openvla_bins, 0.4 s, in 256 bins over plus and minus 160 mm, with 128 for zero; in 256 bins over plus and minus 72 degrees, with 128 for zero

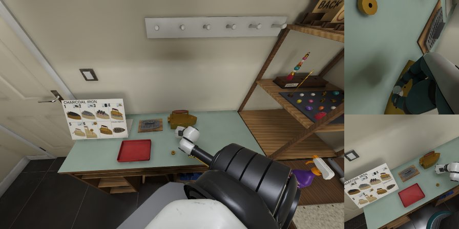R 88 140 824, 41 8 91, -91 4 41, 5, tips 15 31 124, 16 58 126, 6 45 63, -10 43 56, -22 42 51. Base. Camera 762, 0 -70 -72

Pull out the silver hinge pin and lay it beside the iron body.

175 122 173 130 121 157 0 128 128 128 128 128 128 128 128 128 128 128 128 128 128 128 128 128 128
